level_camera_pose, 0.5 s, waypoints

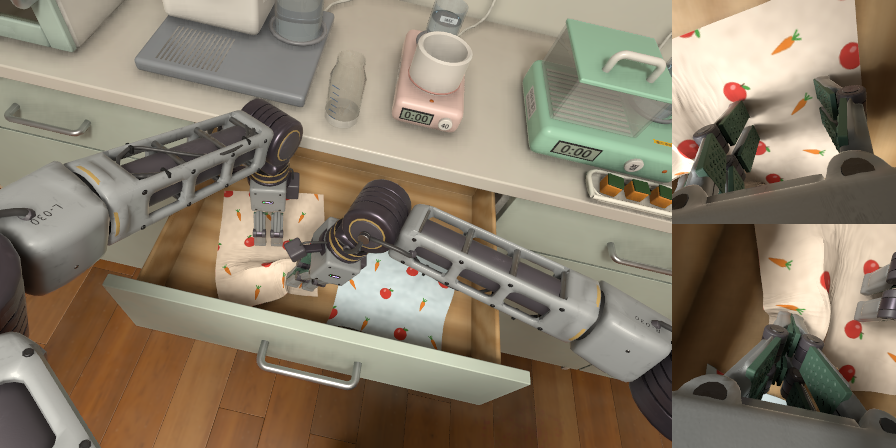R 26 645 301, -36 93 2, 4 0 100, 0. L -41 654 423, 0 100 0, -3 0 100, 70. Camera 1354, 11 83 54, 99 -13 0
R506661325464593502504500600000 L490664356500600500497500600070

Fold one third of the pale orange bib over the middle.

R506662317464593506517500599000 L494664358500600500516500599070
